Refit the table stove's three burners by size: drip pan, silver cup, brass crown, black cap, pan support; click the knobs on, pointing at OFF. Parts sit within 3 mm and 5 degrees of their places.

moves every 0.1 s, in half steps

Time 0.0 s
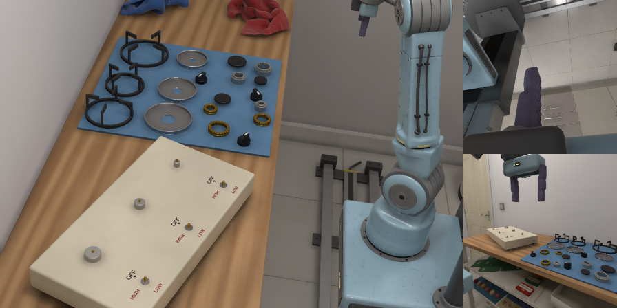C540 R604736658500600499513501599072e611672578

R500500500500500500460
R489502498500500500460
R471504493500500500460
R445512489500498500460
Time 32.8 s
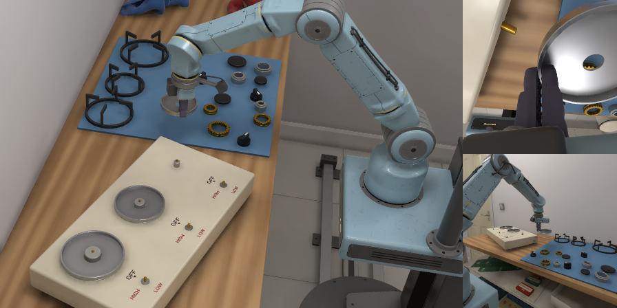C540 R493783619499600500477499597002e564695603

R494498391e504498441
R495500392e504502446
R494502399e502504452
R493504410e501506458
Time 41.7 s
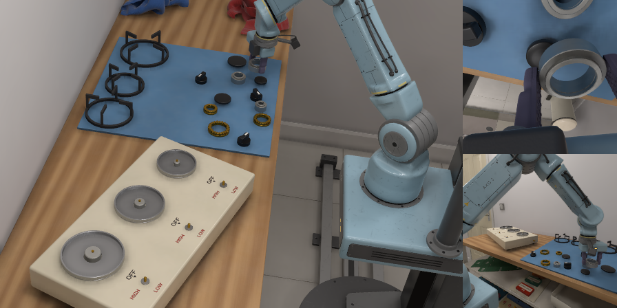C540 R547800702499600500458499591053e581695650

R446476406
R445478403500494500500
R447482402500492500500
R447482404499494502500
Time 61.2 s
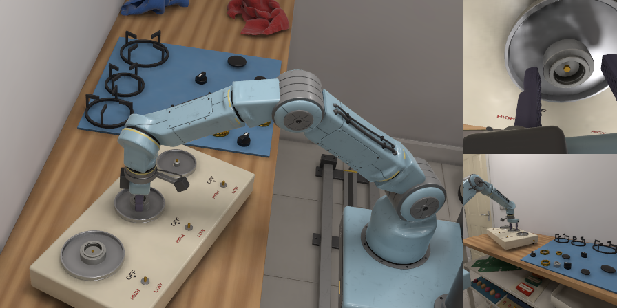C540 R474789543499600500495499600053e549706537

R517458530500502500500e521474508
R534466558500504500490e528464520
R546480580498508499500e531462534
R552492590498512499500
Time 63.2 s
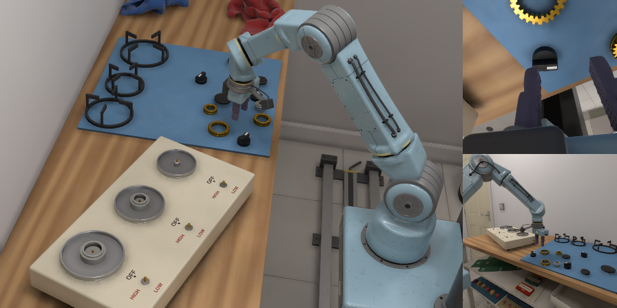C540 R530794640499600500549501587043e566694583

R554518594502516501500
R554522594502514501500
R553524591500512500500
R549524583500512500500
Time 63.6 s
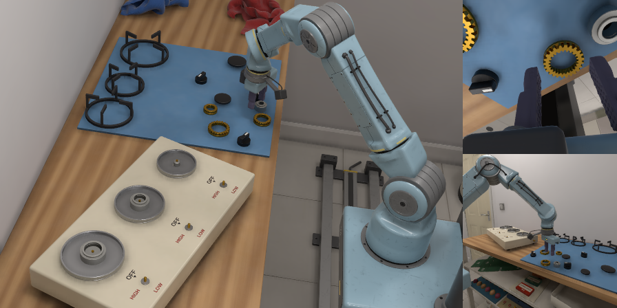C540 R542799659499600500558501582043e568699596

R541522569500508500500
R526520548500504500500
R513512525
R503504507
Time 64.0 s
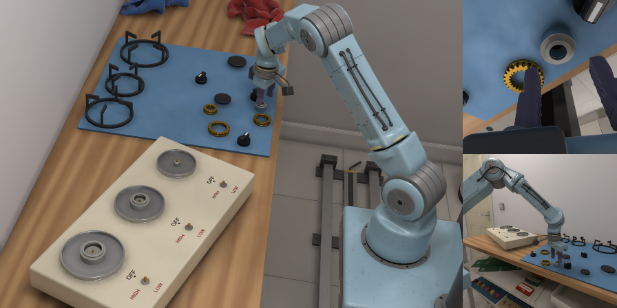C540 R547803668499600500560501580043e569704605

hold
hold
R492508505
R486518507
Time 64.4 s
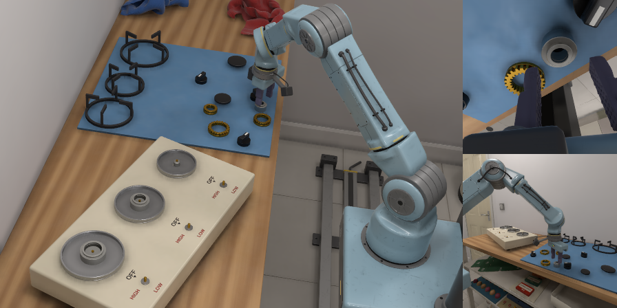C540 R546804669499600500560501580043e569705605

R488528504
R494530501
R500526500
R502518501500500500495
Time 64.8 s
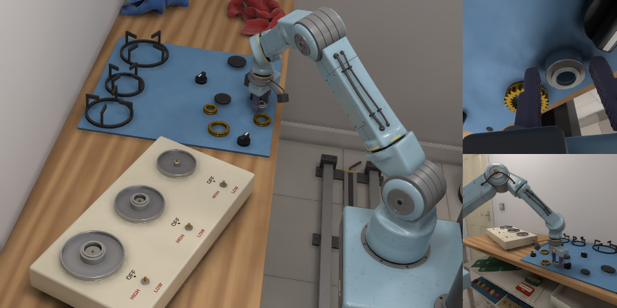C540 R545810669499600500560501580043e567708608

R503510502
R504504505
hold
hold
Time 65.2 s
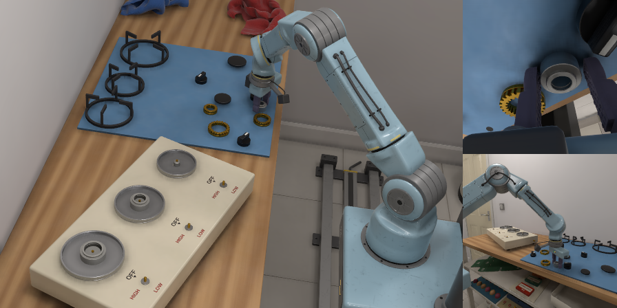C540 R546810670499600500560501580038e567709609

R500500500500500500493
hold
hold
R500500500500500500497
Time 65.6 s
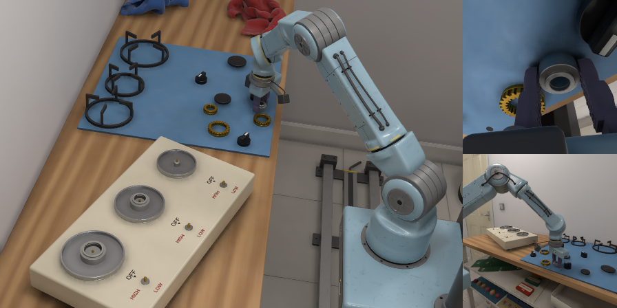C540 R546811670499600500560501580033e567709609

R498496499
R498482499
R495464492e500482478
R480454468
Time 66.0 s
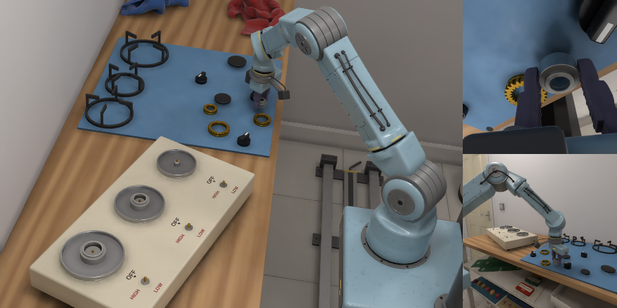C540 R545805668499600500560501580032e567707607

R462450440
R453456425
R449462420
R445464415
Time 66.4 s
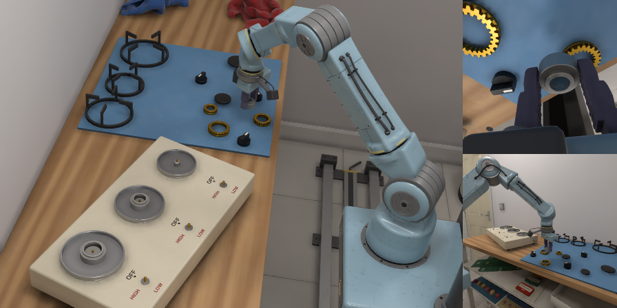C540 R534796652499600500560501580032e565699593

R448466414
R448470414
R445472412
R445474415
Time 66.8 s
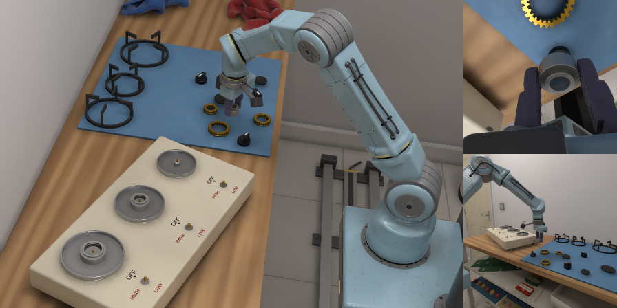C540 R522789633499600500560500580032e564694580

R445476412
R445478412
R446480413
R445484415e488500445
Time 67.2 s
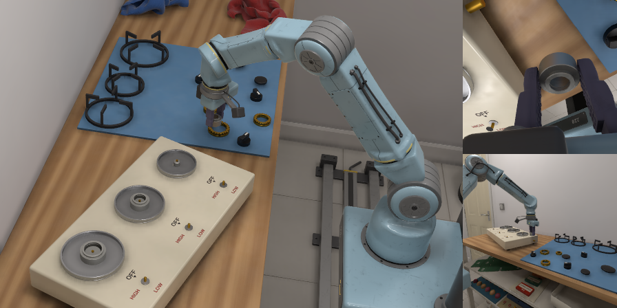C540 R510785614499600500560500580032e563692568

R443486411
R443490411
R445494412
R445502415
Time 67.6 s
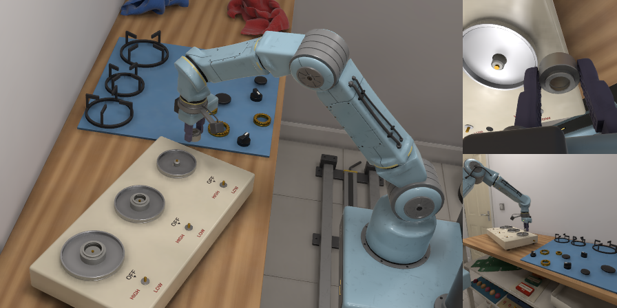C540 R498783595499600500560500580032e559693557

R449508420
R462512437
R471514456
R486510477
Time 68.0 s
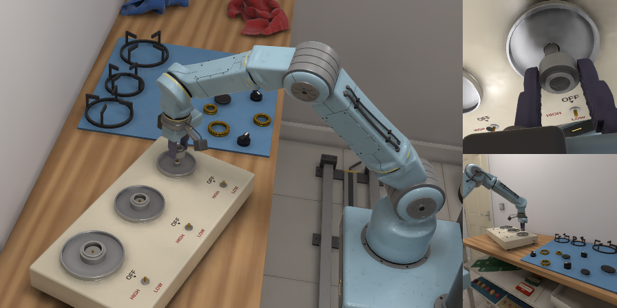C540 R490786583499600500560500580032e556697550

hold
hold
hold
R501510503
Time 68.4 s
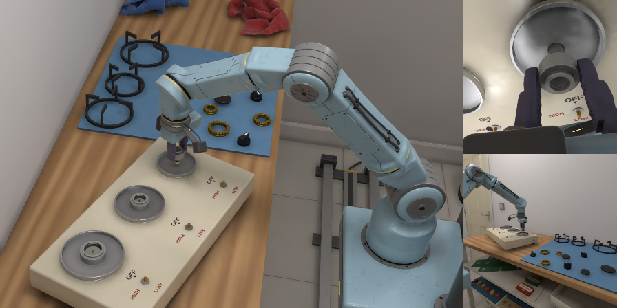C540 R490786583499600500560500580032e555697550

R502520501
R502528501
R500528500
R500524500
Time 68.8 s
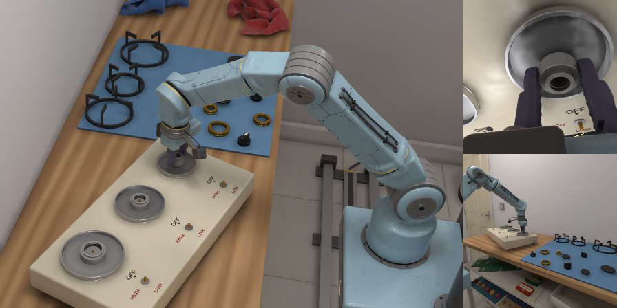C540 R490792583499600500560500580032e553699550

R500518500
R500508500
hold
hold
R500502500500500500510
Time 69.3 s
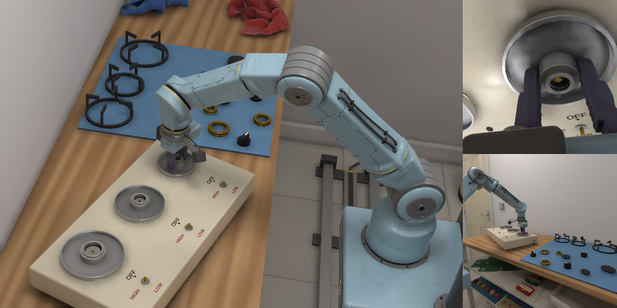C540 R490793583499600500560500580032e553700550

hold
hold
hold
R498496499
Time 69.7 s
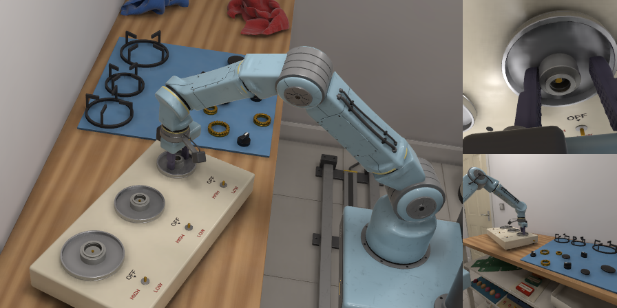C540 R490793583499600500560500580043e552700550

R498492496
R496482495
R499466497
R508454510500496500500
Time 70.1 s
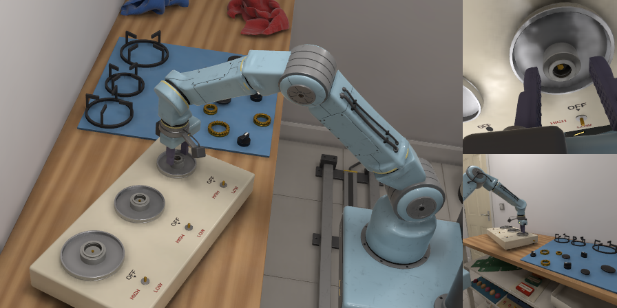C540 R490788582499600500560500580042e554698550

R519448529500490500500
R532460554500482500527
R542486572500474500500
R546508580500468500500e514490545
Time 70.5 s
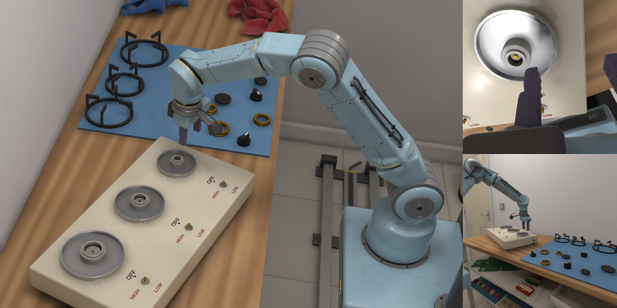C540 R497782595499600500546500589061e560693556

R546518580500464500500
R543524570500464500500
R540528568503464499500
R538528567503464499500
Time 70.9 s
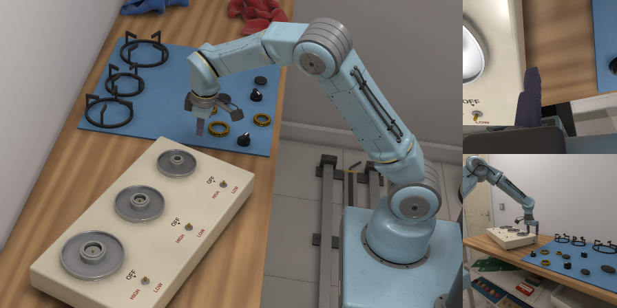C540 R507787610499600500520500598070e562692566

R539530565500466500500
R538534567500466500500
R540538571502464501500
R541542569502466501500
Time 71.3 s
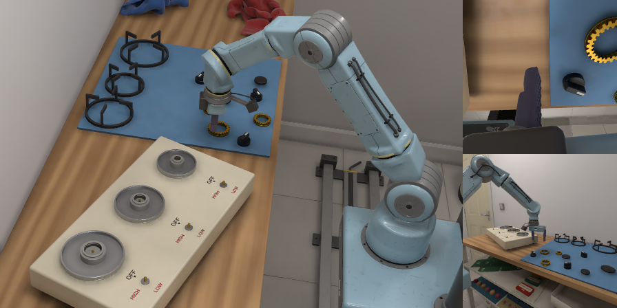C540 R515795625498600500493500600070e563694579

R544546573501468498500
R536544563501474498500
R524538544500486500500
R515526524502494501500
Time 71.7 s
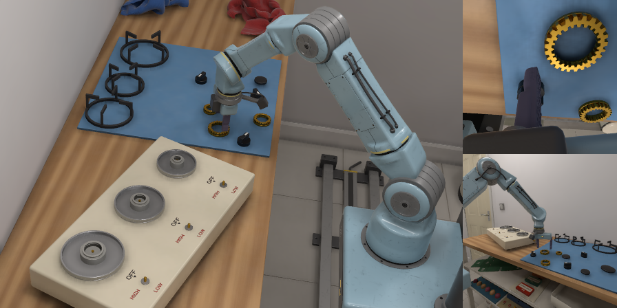C540 R522804637499600500478500597070e564699590

R505512510
hold
hold
R492506497
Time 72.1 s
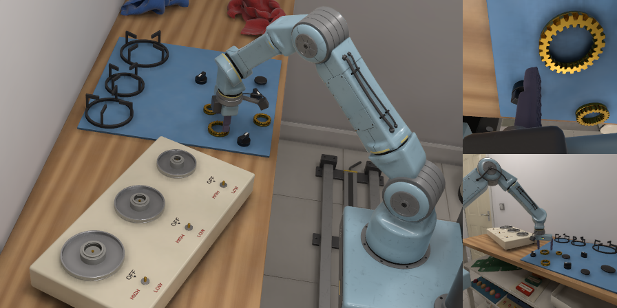C540 R523805637499600500477499597070e564699591

R487514494
R489522495
R494524498
R499522502
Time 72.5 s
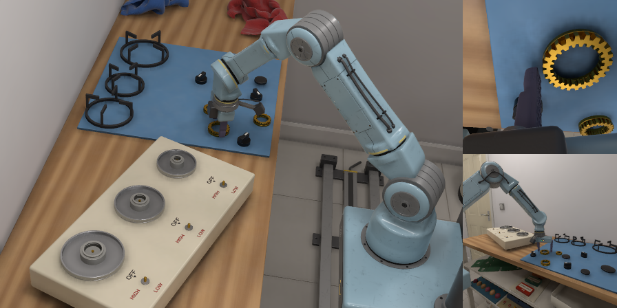C540 R521809637499600501477499597070e562702592

R500516500500500500494
R501508503
R500502504
R498500503
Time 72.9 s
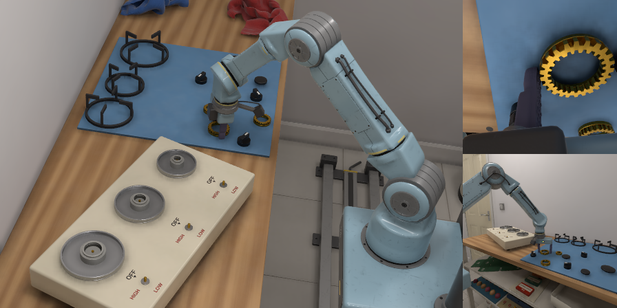C540 R521811637499600501477499597064e561703593

hold
hold
R500500500500500500493
hold
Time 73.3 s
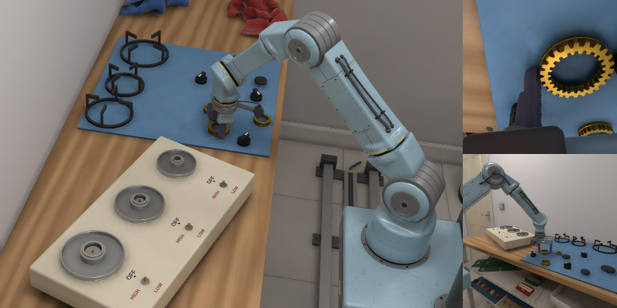C540 R520811637499600501477499597060e561703593

hold
hold
R500496500
R500482500500500500495
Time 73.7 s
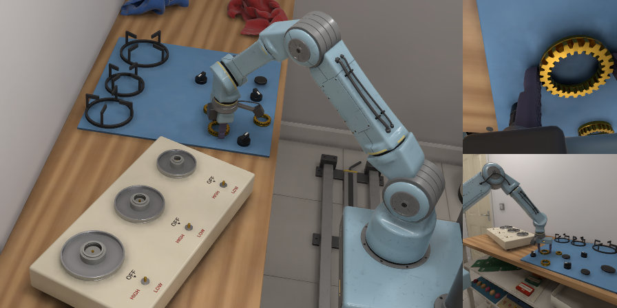C540 R520810637499600500477499597060e561703593

R499462497
R493438481500496500500
R483424460500492500500
R473426438500490500500
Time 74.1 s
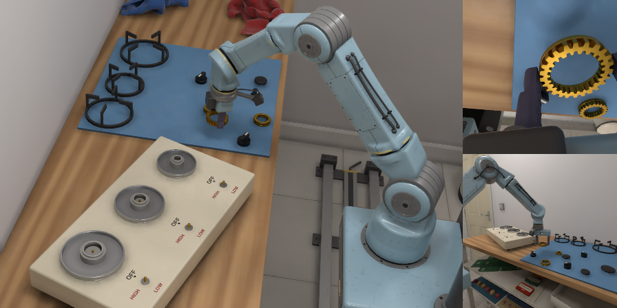C540 R518797632499600501474499596060e565697588

R466440424500488500500
R461454413500488500500e502476442
R457462408500486500500e499482442
R458470406498486499500e497488448
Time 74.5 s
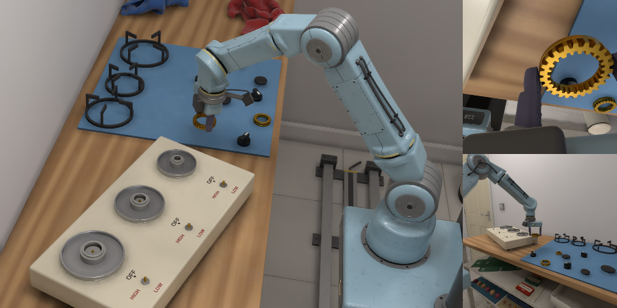C540 R509787613499600500464499593060e566691576

R456474405500486500500
R456480405500484500500
R455484403500484500500
R456486405500484500500
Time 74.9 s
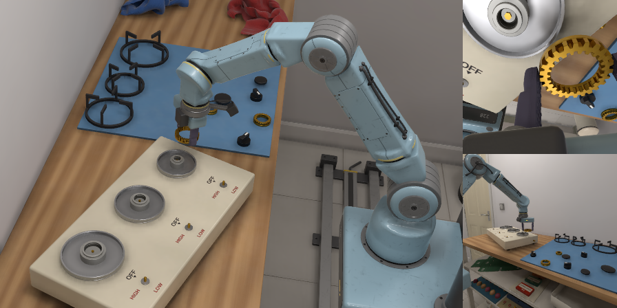C540 R499783592499600500454499589060e565690565

R455488403500484500500
R457490404500484500500
R455492403500484500500
R454494402500484500500
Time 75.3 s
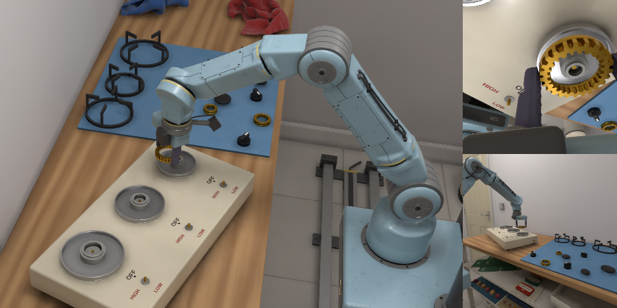C540 R490781571499600500443499582060e562692557

R455496403500484500500
R457498404499484502500
R455498403499484502500
R454500404500484500500
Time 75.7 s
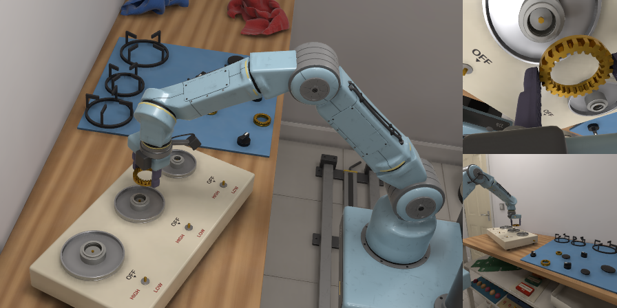C540 R480781550499600500434499575060e556696548

R457500404500484500500
R455502403500486500500
R456504405500486500500
R455506403500486500500
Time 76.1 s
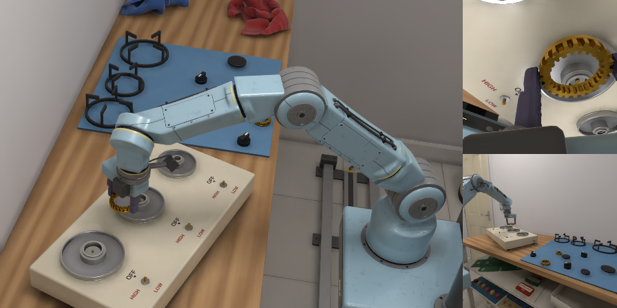C540 R470781529500600500426500567060e549705539

R457506404499488502500
R458508406499490502500
R459510412500490500500
R468508432500492500500
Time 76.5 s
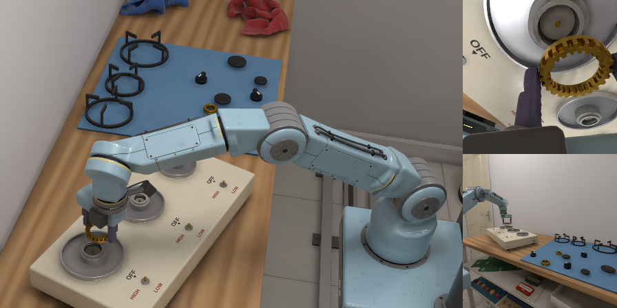C540 R461783509499600500420499561060e541719529

R478506453
R490502475
hold
hold
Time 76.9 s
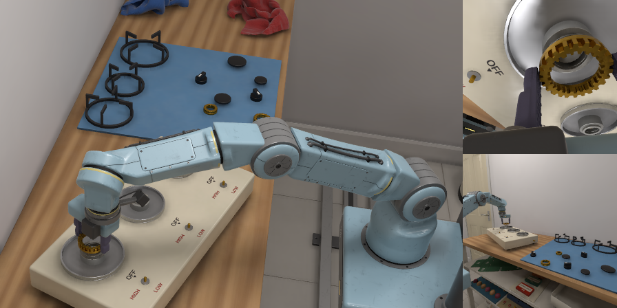C540 R459784505499600500420499560060e538726526

R499500502
hold
hold
R500506500
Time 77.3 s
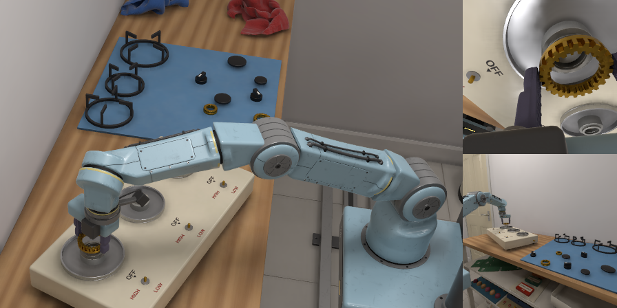C540 R459784505499600500420499560060e538727526

R500516500
R500522500
R499520502502500501500
R500516500
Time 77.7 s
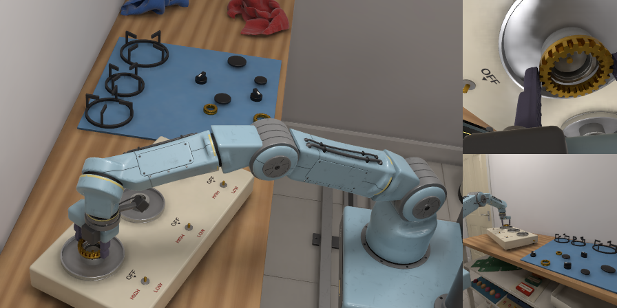C540 R459788505499600500420499560060e538727526

R500512500
R500510500
hold
hold
R500506500
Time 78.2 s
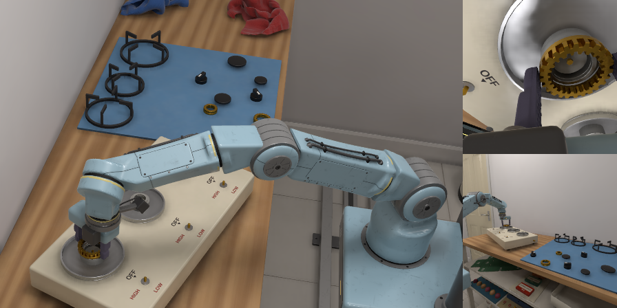C540 R459789505498600500420498560060e538727526

R500502500
hold
R501502498
R501504498
R501508498
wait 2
R500504500
R500502500
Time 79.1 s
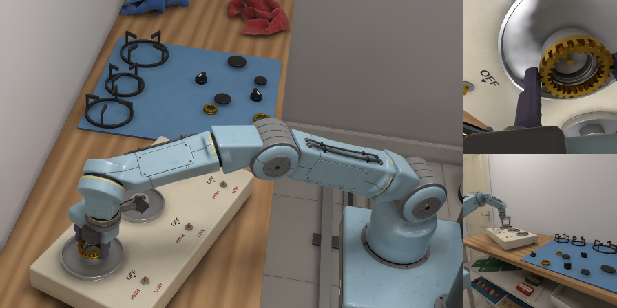C540 R459789505498600500420499560060e538727526

hold
R501502498
R501504498
R501508498
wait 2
R501496498
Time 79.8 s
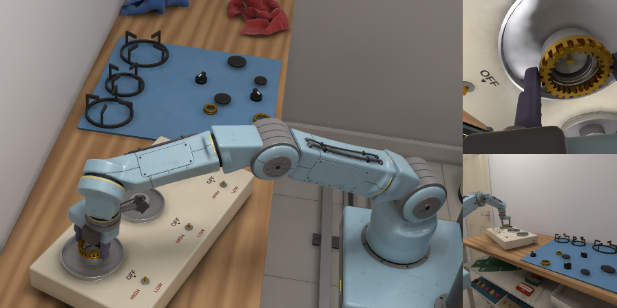C540 R459789505498600500420498560060e538727525

R501484498
R500474500
R500474500
R500484500
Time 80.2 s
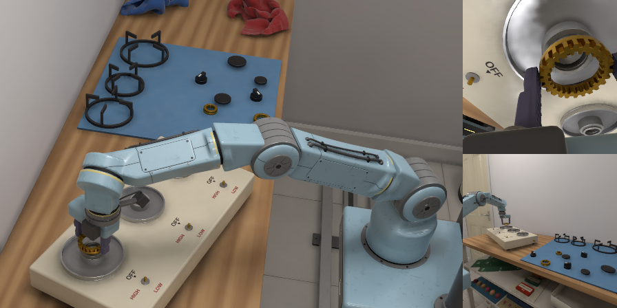C540 R459784505499600500420499560060e538726526

hold
hold
hold
R500508500
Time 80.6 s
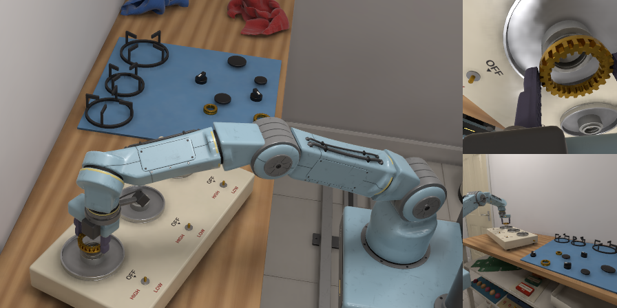C540 R459784505499600500420499560060e538726526

R502518501
R500522500
R500520500
R500518500
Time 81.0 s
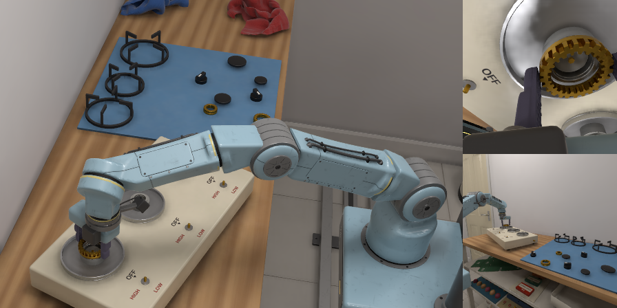C540 R459789505499600500420499560060e538727526

R499512502
hold
R500502500
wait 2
R500502500498500499510
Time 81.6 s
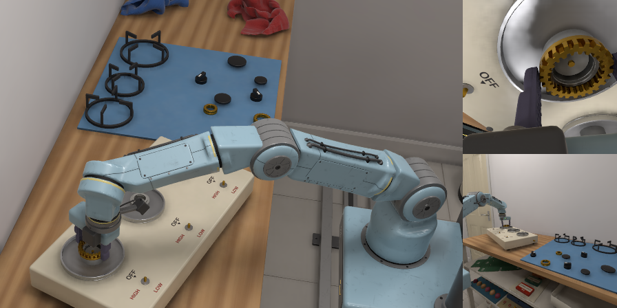C540 R459790505498600501420498560060e538727525

R500502500498500499508
hold
hold
R501498498
R504494498
